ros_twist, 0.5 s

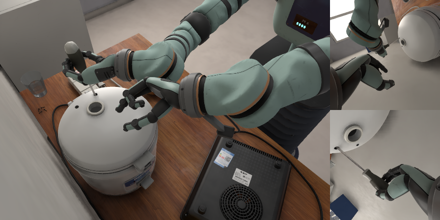R 705 -266 390, 7 -99 -8, 99 7 -12, 23, tips 12 21 104, 19 57 105, 5 56 105. L 723 -45 427, 85 -25 -47, 28 96 0, 15, tips 13 -20 104, 13 -59 105, 5 -37 62. Camera 834 185 778, -39 -45 -80, -76 65 1

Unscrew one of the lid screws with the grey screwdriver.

right_twist: {linear: {x: -0.023, y: -0.002, z: -0.001}, angular: {x: 0.04, y: -0.07, z: 0.68}}
right_gripper: {position: 0.008}
right_thumb: {thumb_x: 0.000, thumb_y: 0.000, thumb_z: 0.000}
right_index: {index_x: 0.000, index_y: 0.000, index_z: 0.000}
right_middle: {middle_x: 0.000, middle_y: 0.000, middle_z: 0.000}
left_twist: {linear: {x: -0.001, y: -0.001, z: 0.000}, angular: {x: 0.00, y: 0.00, z: 0.00}}
left_gripper: {position: 0.015}
left_thumb: {thumb_x: 0.000, thumb_y: 0.000, thumb_z: 0.000}
left_index: {index_x: 0.000, index_y: 0.000, index_z: 0.000}
left_middle: {middle_x: 0.000, middle_y: 0.000, middle_z: 0.000}
